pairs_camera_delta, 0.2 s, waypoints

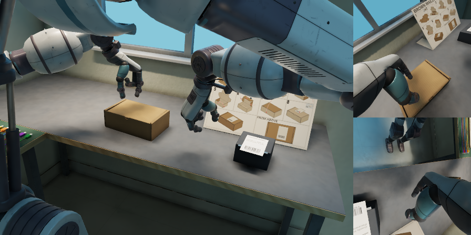R 104 20 982, 44 48 76, -83 55 12, 27, tips 21 25 153, 22 91 155, 9 55 93. L -187 -98 1126, -2 98 21, -67 14 -73, 31, tips 21 -22 153, 21 -94 155, 9 -54 93. Base. Camera 575, 5 -89 -44

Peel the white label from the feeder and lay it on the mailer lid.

R: position x=+18 y=+18 z=-29 rotation rx=+2.5 ry=-2.2 rz=-8.8 thumb thumb_x=+0 thumb_y=+0 thumb_z=+0 index index_x=-1 index_y=+0 index_z=+0 middle middle_x=+0 middle_y=+0 middle_z=+0 | L: position x=-3 y=-8 z=+9 rotation rx=+2.1 ry=+9.0 rz=+2.4 grip=-1 thumb thumb_x=+0 thumb_y=+0 thumb_z=+0 index index_x=+0 index_y=+0 index_z=+0 middle middle_x=+0 middle_y=+0 middle_z=+0
